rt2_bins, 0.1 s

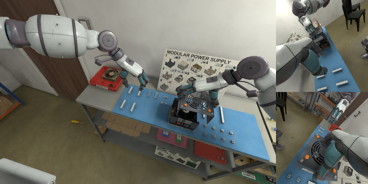R 568 -173 1033, -1 1 -100, 7 100 1, 119, tips 21 -26 145, 30 141 147, 5 140 148. L 575 153 1058, 0 -4 -100, 0 100 -4, 58, tips 21 -19 153, 30 -97 154, 6 -97 155. Base. Head 14 48. Camera 141 20 1517, 64 16 -75, 25 -97 0

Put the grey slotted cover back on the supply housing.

0 128 131 124 128 128 128 0 128 128 128 128 128 128 128 128 128 128 128 128 128 128 128 131 128 128 128 128 128 128 128 128 128 128 128 128 128 128
